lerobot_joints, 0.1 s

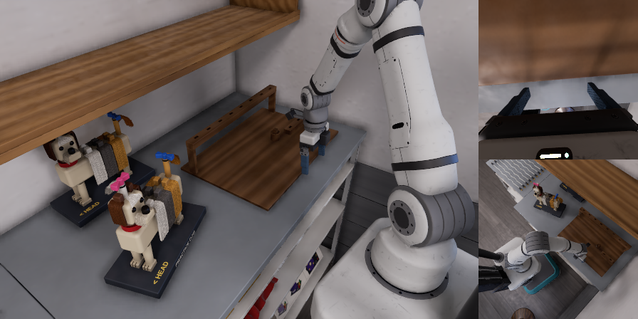R joints 28 32 118 -6 34 -33, 447 -220 31, -8 -2 -100, 17 -99 0, 110. Torso joints 484. Base. Camera -21 564 699, 58 -56 -60, -71 -71 -2
{"j1.pos": 28.1, "j2.pos": 31.5, "j3.pos": 118.5, "j4.pos": -5.5, "j5.pos": 33.9, "j6.pos": -32.9, "grip.pos": 100, "t1.pos": 483.6, "forward.pos": 0.0, "left.pos": 0.0, "turn_left.pos": 0.0}

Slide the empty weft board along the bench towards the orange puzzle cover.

{"j1.pos": 28.5, "j2.pos": 26.1, "j3.pos": 118.6, "j4.pos": -4.9, "j5.pos": 39.2, "j6.pos": -34.1, "grip.pos": 100, "t1.pos": 483.7, "forward.pos": 0.0, "left.pos": 0.0, "turn_left.pos": 0.0}
